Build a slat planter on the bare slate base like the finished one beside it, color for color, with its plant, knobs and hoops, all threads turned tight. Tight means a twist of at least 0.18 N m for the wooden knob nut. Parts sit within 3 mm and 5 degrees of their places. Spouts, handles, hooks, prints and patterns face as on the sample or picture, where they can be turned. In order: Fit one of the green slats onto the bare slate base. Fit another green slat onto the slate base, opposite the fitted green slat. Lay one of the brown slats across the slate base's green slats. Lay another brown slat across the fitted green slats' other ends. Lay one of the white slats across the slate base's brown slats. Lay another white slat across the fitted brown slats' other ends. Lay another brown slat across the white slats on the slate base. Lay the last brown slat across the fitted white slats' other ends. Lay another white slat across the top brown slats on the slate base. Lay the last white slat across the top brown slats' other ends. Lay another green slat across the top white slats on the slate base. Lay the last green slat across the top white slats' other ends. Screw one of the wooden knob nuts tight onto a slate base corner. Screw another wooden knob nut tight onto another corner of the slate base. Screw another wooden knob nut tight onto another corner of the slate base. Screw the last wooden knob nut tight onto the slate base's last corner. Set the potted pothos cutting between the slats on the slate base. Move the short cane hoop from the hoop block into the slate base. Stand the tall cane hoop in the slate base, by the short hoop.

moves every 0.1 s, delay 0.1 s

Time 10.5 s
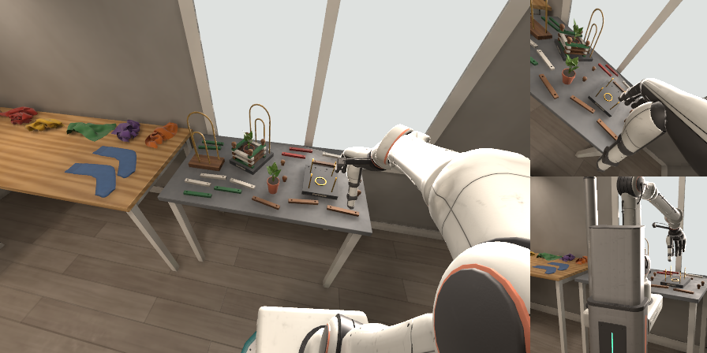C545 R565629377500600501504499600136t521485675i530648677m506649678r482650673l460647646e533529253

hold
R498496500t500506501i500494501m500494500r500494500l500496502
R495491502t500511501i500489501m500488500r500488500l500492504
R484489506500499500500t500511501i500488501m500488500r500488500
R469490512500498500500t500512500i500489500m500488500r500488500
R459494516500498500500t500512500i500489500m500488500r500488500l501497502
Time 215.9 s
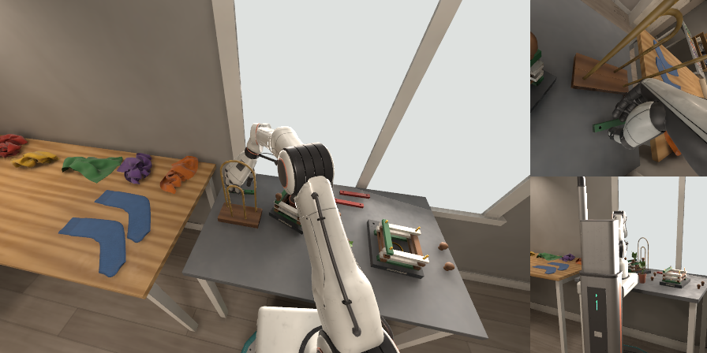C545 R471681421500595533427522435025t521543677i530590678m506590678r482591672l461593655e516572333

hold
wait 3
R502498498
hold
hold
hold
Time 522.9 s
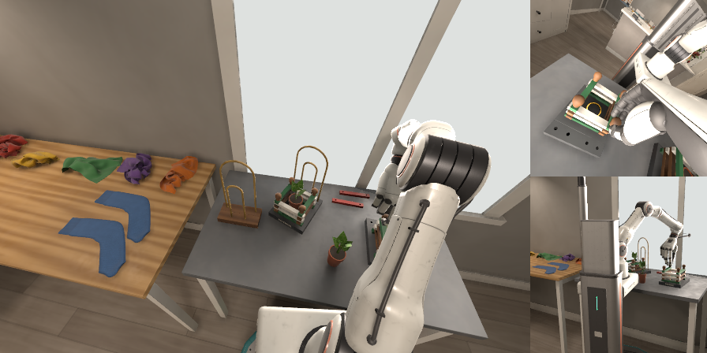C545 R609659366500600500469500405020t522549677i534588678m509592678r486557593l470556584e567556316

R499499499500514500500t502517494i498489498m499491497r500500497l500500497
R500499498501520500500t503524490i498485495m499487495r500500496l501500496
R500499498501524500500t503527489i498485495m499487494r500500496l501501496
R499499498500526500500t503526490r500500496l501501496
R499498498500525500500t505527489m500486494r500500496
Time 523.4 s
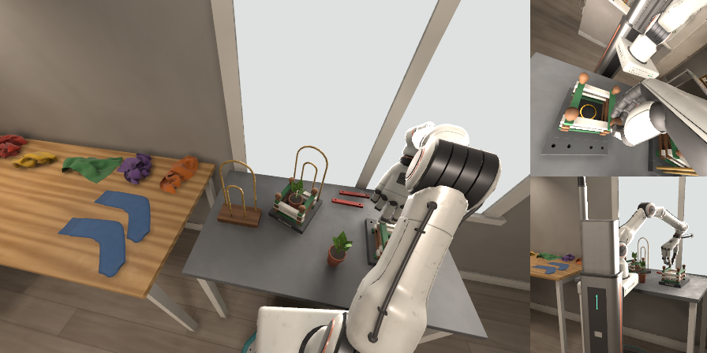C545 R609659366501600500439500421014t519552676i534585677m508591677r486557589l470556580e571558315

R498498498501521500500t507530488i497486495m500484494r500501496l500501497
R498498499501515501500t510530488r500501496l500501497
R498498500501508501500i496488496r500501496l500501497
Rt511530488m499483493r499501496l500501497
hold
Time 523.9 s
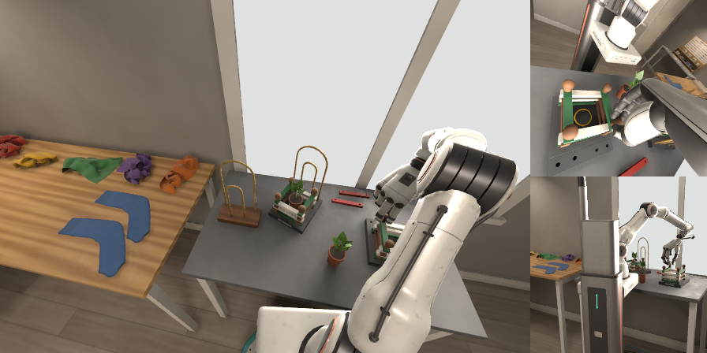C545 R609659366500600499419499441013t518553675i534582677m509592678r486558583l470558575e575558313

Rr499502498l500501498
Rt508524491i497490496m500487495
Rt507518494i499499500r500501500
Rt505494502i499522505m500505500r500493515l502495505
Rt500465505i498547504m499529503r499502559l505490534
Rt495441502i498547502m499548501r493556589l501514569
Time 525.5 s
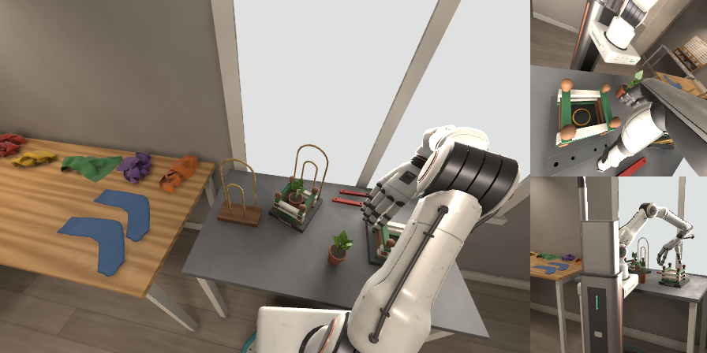C545 R609657366500600500419500441136t521484675i530647678m505649678r482650672l460647646e574557312

Re497513496
Re497514496
Re497515496
Re497516497
Re498516497
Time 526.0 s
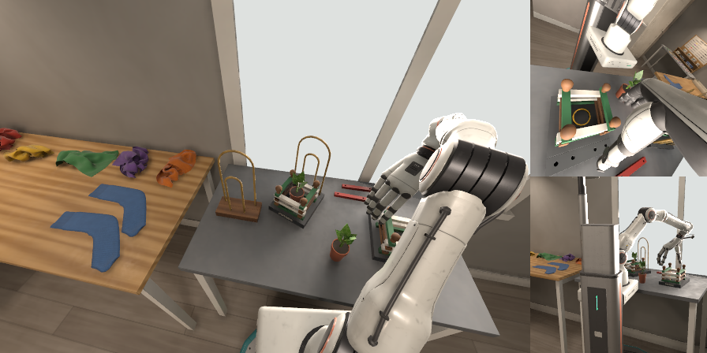C545 R609646366500600500419500441136t521484675i530647678m505649678r482650672l460647646e573553310

Re498516497
Re498516497
R500500499e498516498
Re498514498
Re499511499
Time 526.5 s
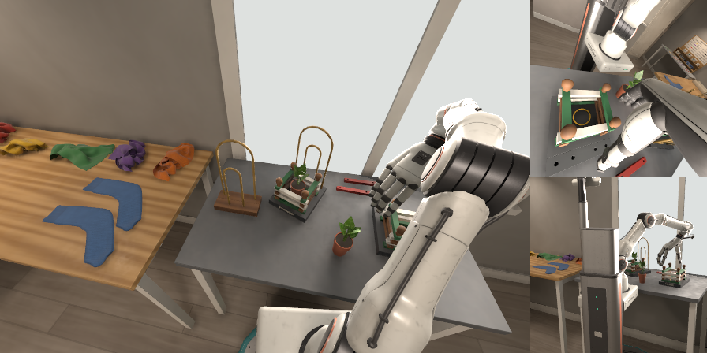C545 R609637366500600500419500441136t521484675i530647678m505649678r482650672l460647646e572553308

Re499508499
R499500499
hold
hold
R498498499500497499500t500504501i500495500m500495500r500494500l500497502
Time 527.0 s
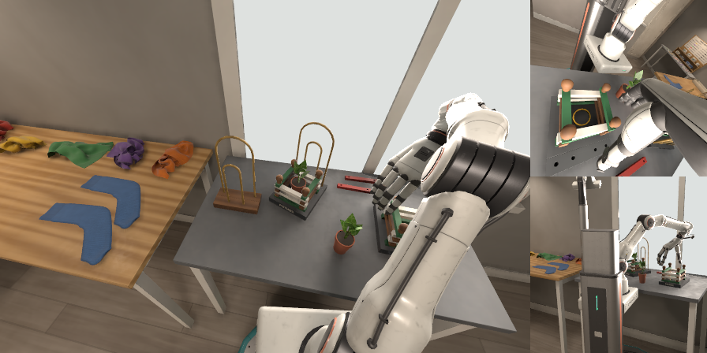C545 R609633366500600500419500441136t521484675i530647678m505649678r482650672l460647646e572552308

R497495498500494499500t500510502i500490501m500489500r500488500l500492504
R494491497499488498500t500513501i500490500m500488500r500487500l500492504
R492488496498482497500t500513500m500488500r500487500l500494503
R488486495497478496500t500510500i500494499m500488500r500487500l500496502
R485485493497476495500t500510500i500490500m500488500r500487500l500496502
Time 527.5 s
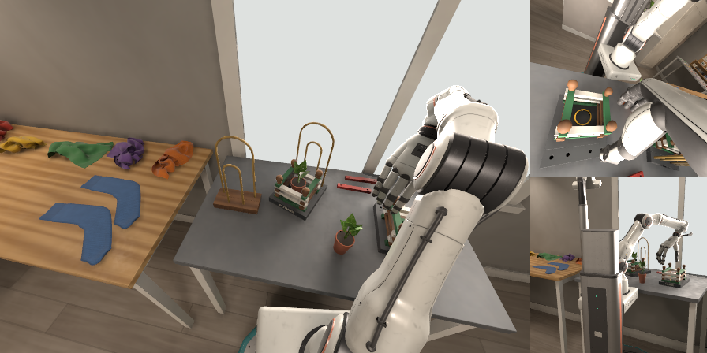C545 R607630365503600499431501428116t521498677i530635678m506636678r482635672l460639650e567550308

R483485492497475495500t500512500i500489500m500488500r500487500l501494503
R482486491497476495500t500511500i500489500m500488500r500487500l501494503
R481486490498476494500t500510500i500489500m500488500r500488500l501491503
R480486489499476494500t500509500i500489500m500488500r500490500l500489502
R479485488499476494500t500509500i500489500m500495500r500495500l500488501
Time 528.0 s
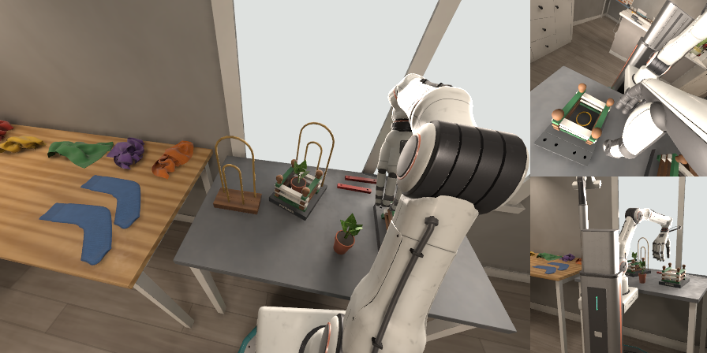C545 R598621361515599500476504403079t521516677i530617678m506615678r482613672l461628654e554541301

R476485487499476494500t500509500i500495500m500495500r500497500l500488500
R473484486500476493500t500502500i500495500m500497500l500490500
R471483484501476492500t500503500l500496500
R466482482502478492500i500496500l500497500
R461482480503480492500t501513498i500493499m500497499
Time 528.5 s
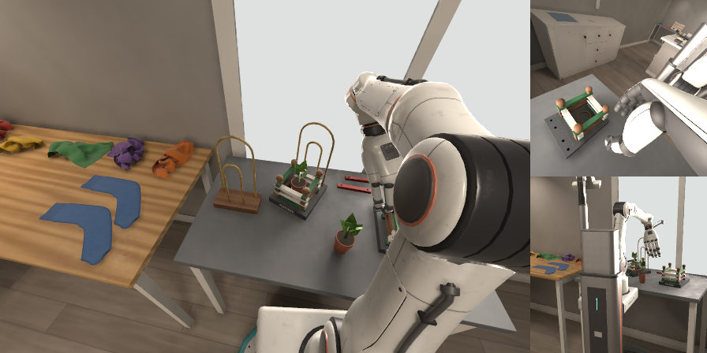C545 R584612354527596511524505403062t521524677i530607678m506608678r482608672l461612655e539531280

R458485478503483493500t500502500i500499500m500499500
R456490477503487495500t500498500i500502500
R457498478501494498500m500501500
R457506478m500501500
R460518479
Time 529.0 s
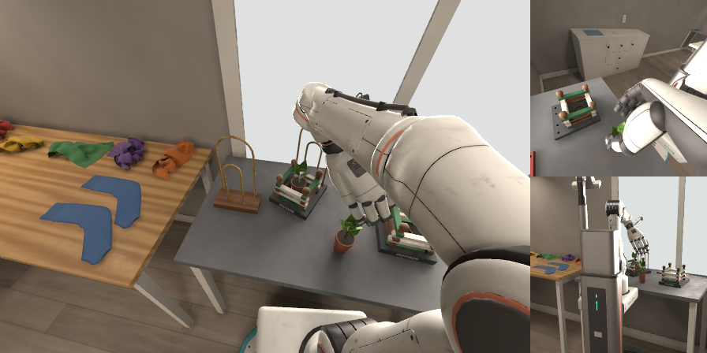C545 R563606344533591524547506412059t521527677i530606678m506606678r482608672l461611655e536529255

R465527481
R475533487
R484535491
R492527495
R497517497500500502500
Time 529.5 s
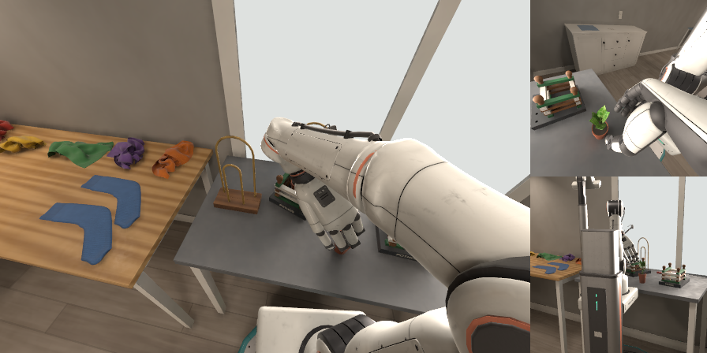C545 R546623335533591523547506412060t521526677i530607678m506607678r482608672l461611655e537529255

R499508499
hold
hold
hold
hold
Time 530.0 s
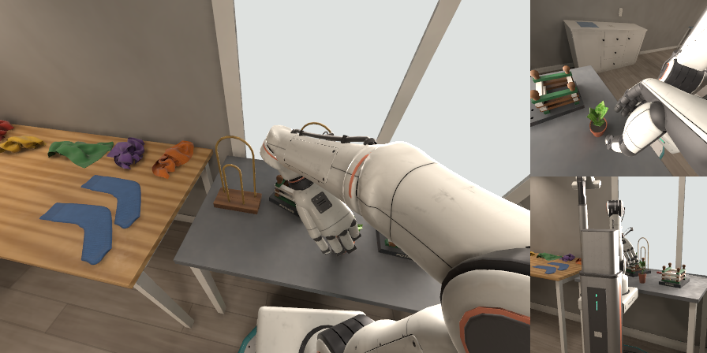C545 R545626335532592524547507412060t521526677i530607678m506607678r482608672l461611655e537529256

hold
R501500501
hold
R501500500
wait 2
Ri500506500m500512501r501514501l504500501
Rm500514502l503513498
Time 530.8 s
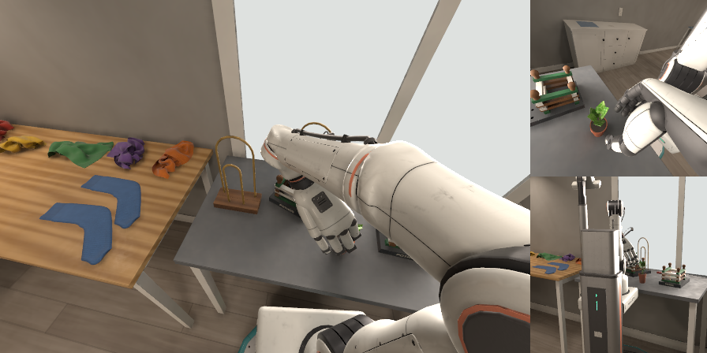C545 R545626335532592524547507412060t521526677i530607678m506607678r482609672l461611655e537529256

Rm501514502r500514501l501513498
Rm501514501r499514500l498512498
Rm501515500r498514499l496512497
Rm500515500r499514499l497512497
Rm500515499r499514498l497512496
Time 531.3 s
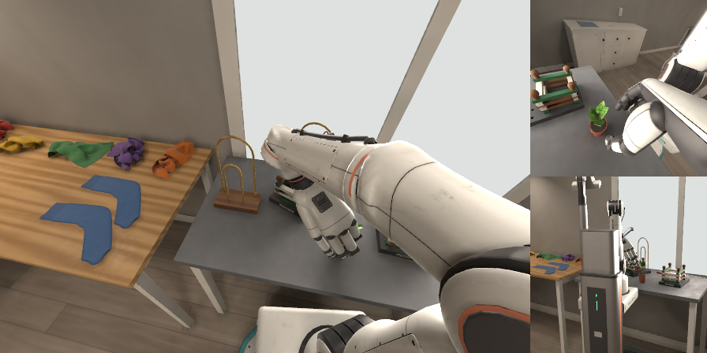C545 R545626335532592524547507412076t522525677i530613678m507633680r482634673l461629652e537529256

Rm500515499r499514497l497511496
Rm500515498r499514497l497511495
Rm500515497r499514496l497511495
Rm500515497r499514495l497511494
Rm500515496r499514495l497510494
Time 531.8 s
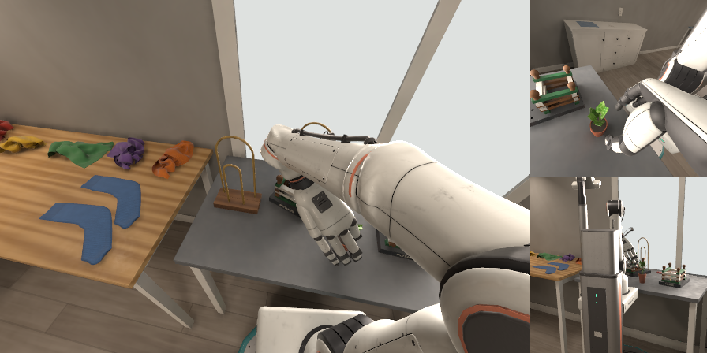C545 R545626335532592524547507412087t522525677i530613678m506654678r480654669l457646646e537529256

R501501500m500514495r499514494l498509494
R505505500m500514495r499513494l498508494
R510510500m500514494r499511494l498507495
R516518500m500513494r499508496l498505495
R520523500m500510495r500506497l498506495
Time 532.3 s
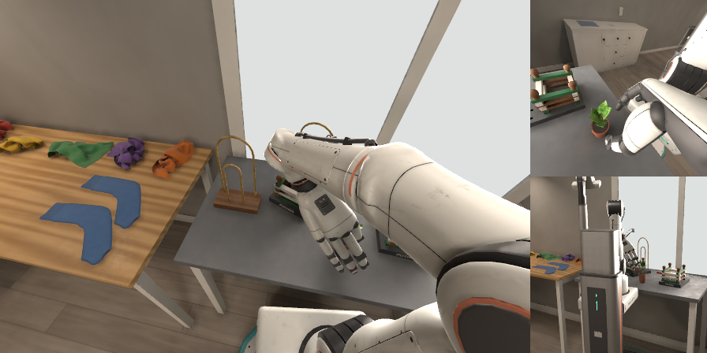C545 R547629335532592524547507412098t522525677i530613678m506678671r479676660l453661636e537529257

R518520499m500507497r500504498l498505495
R512513499m500505498r500504498
R505506499m500504499r500503499l499503497
R502501500m500504499r500503499l499504496
Rm500504499r500503499
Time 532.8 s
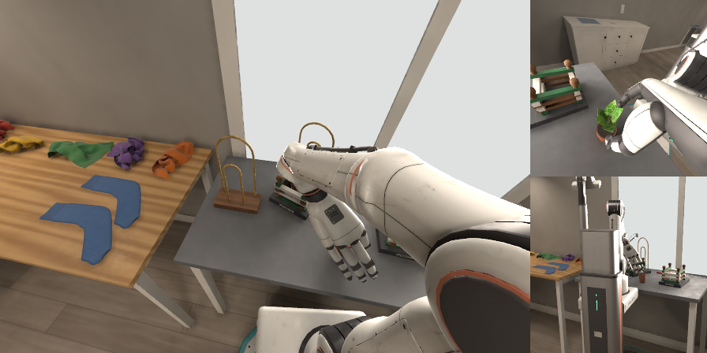C545 R555638335532592524547507412105t522525677i530613678m506690665r478684656l451665633e536529259

Rm500505498r499504498
Rm500505498r499504498l500499501
hold
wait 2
R502505501
R504511503
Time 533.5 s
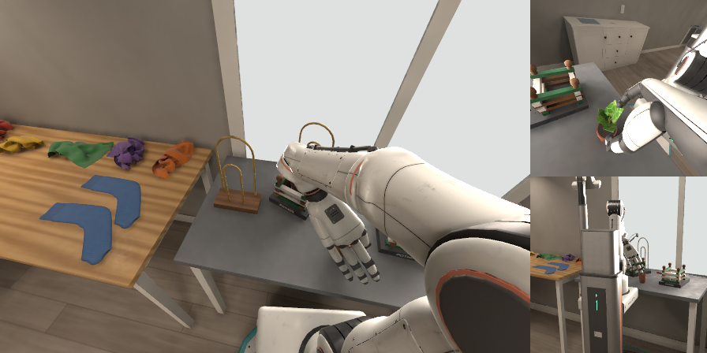C545 R555638335532592524547507412109t522525677i530613678m506698662r477690654l450667630e536529259

R507517505499500500500
R508519507
R506519505
R503517502
R502512499
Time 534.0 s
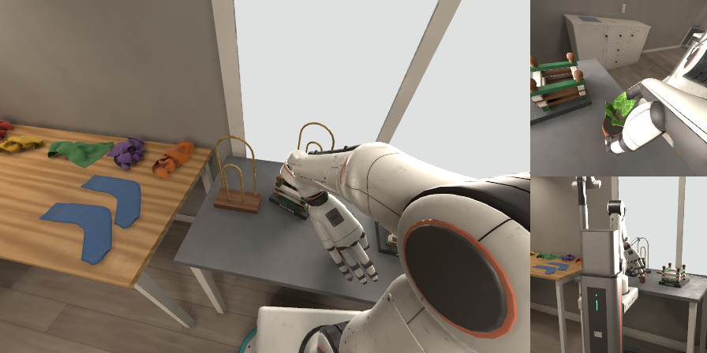C545 R558646338532592523547506412109t522525677i530613678m506698662r477690654l450667630e534529267

R502506497
R501502497
hold
hold
R501500500
hold
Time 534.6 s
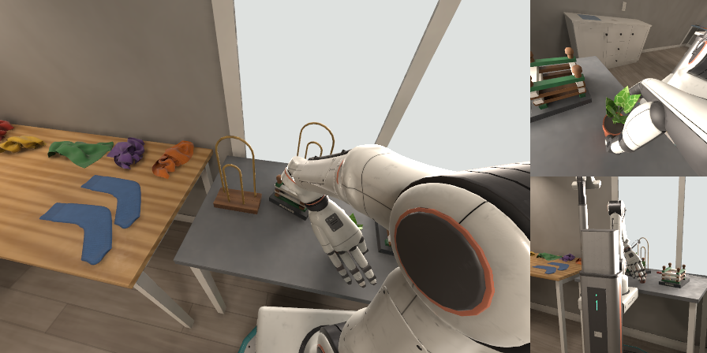C545 R558651338532592523547506412109t522525677i530613678m506698662r477690654l450667630e534529269

hold
hold
Ri501492501
hold
Ri500492501
Ri499490500
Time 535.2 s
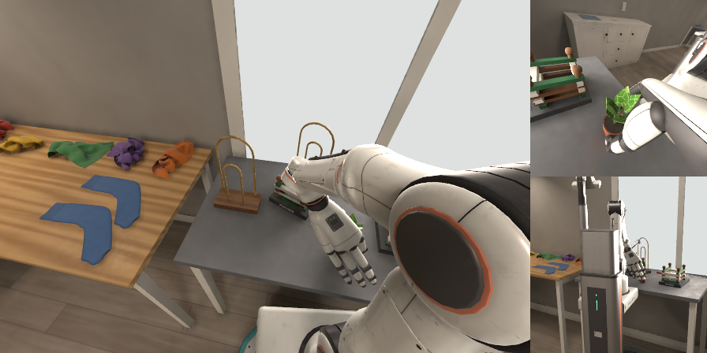C545 R559651338532592523547506412106t522525677i531607679m506698662r477690654l450667630e534529269

Ri499490499
Ri500488499
Ri500487498
Ri500487497
Rt500504500i499486497
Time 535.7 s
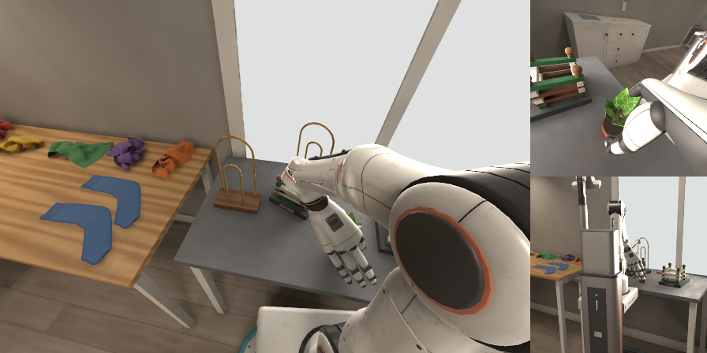C545 R559651338532592523547506412105t521522677i531597679m506698662r477690654l450667630e534529269

Rt500506500i499489497
Rt500508500
hold
hold
hold
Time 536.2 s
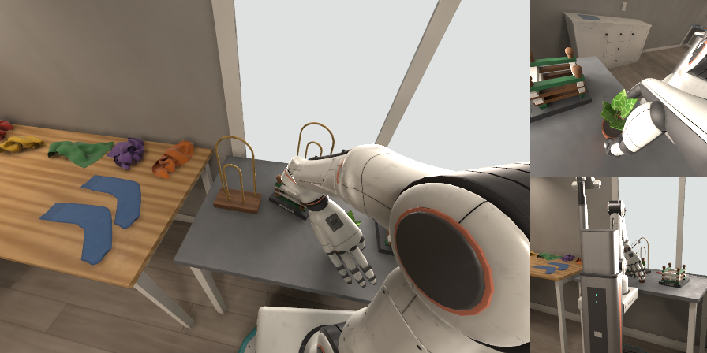C545 R559650338532592523547506412106t521519677i530594678m506698662r477690654l450667630e534529269

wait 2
R501493500
R503485502
R510474506500501500500
R517465510501502500500
R526462513501502500500
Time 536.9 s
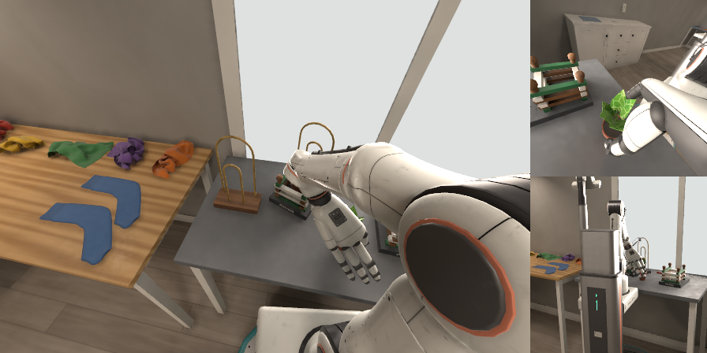C545 R561644339532592523547506412106t520519677i530594678m506698662r477690654l450667630e535529266

R533462515500503500500
R538463513500503500500
R540465510501503499500
R542468505501504498500
R544469501501504498500
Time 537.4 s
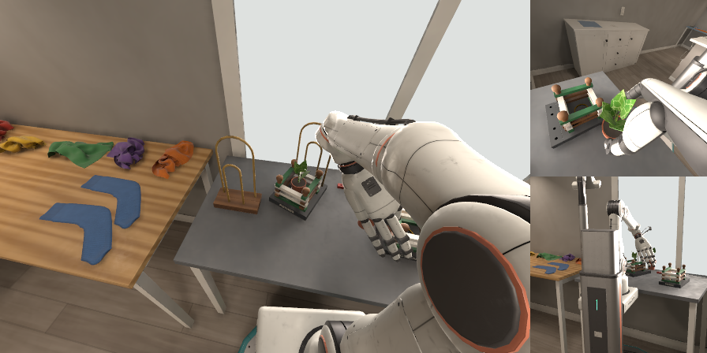C545 R578624346531593522542507410106t520519677i530594678m506698662r477690654l450667630e536529262

R546472499501504499500
R548476499501504499500
R551484501500504498500
R549493503500504498500
R537511504
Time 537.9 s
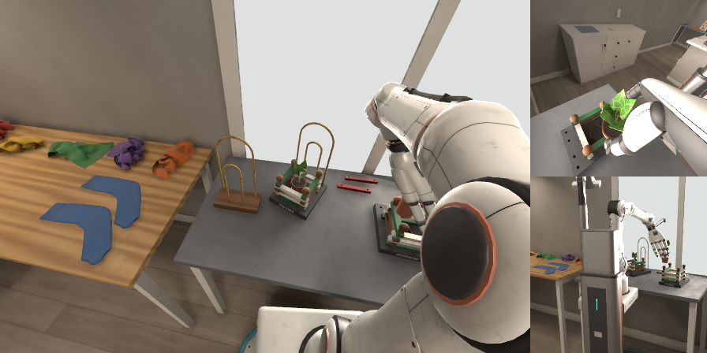C545 R601611346532592521536508407106t520519677i530594678m506698662r477690654l450667630e537529266

R520528504501502498500
R508527502
R501518500
R498509500
R499503500500500500500
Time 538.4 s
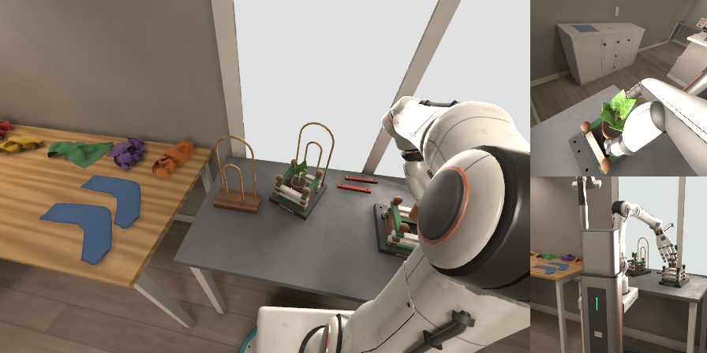C545 R616619347534592520532508406106t520519677i530594678m506698662r477690654l450667630e541530273

hold
hold
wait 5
R499498499
hold
R499499499
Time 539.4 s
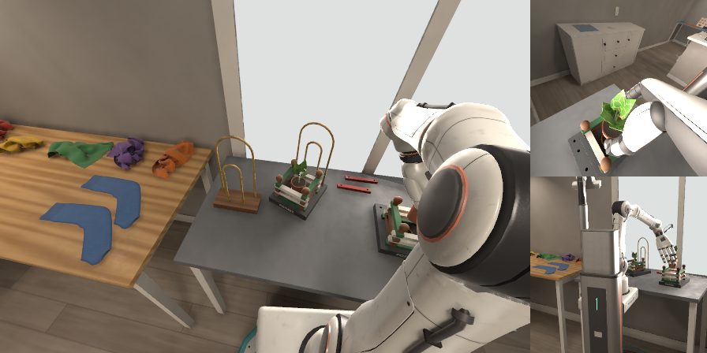C545 R615621348534592520532508406106t520519677i530594678m506698662r477690654l450667630e541530273

hold
hold
R502500498501500499500
R504502496502500498500
R504505496503500498500
R502508497502500498500
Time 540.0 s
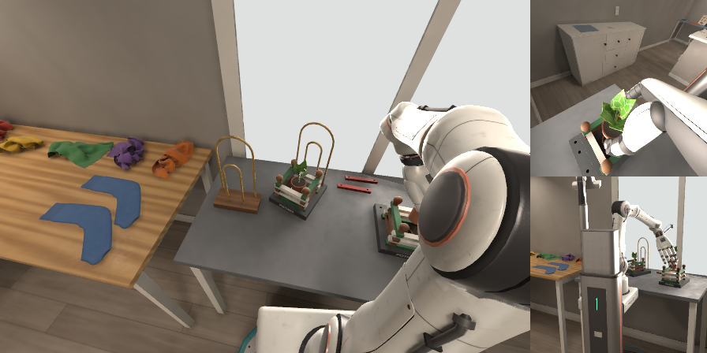C545 R616622347536591522533509406106t520519677i530594678m506698662r477690654l450667630e541530272

R501514498
R500519500
R500523499
R500524499
R500523499
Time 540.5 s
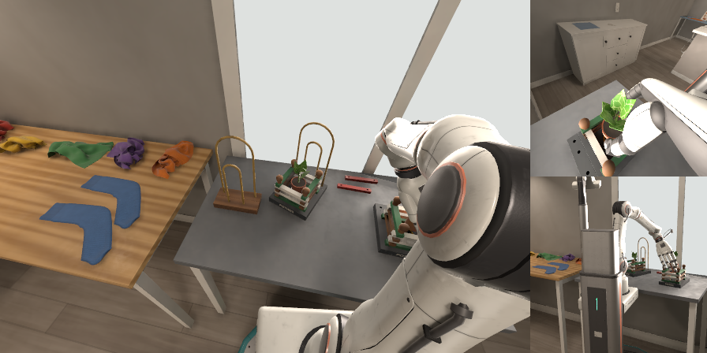C545 R617632346537590522533510406106t520519677i530594678m506698662r477690654l450667630e541530274

R500522500
R500517500501499500500
R499511499
R499504499500500500500
hold
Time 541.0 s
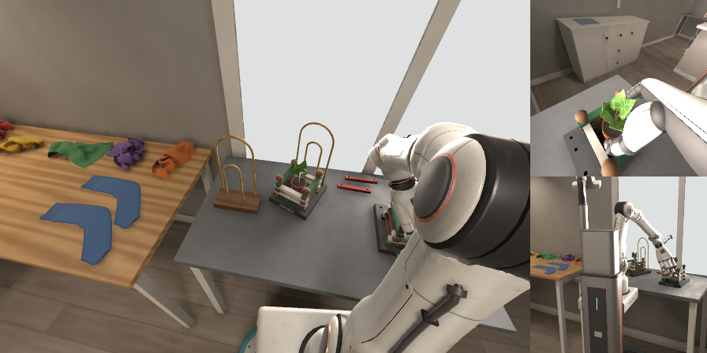C545 R617642347537590523533511406106t520519677i530594678m506698662r477690654l450667630e543531279

hold
R500499499
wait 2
R500501500
R500504500
R500505500
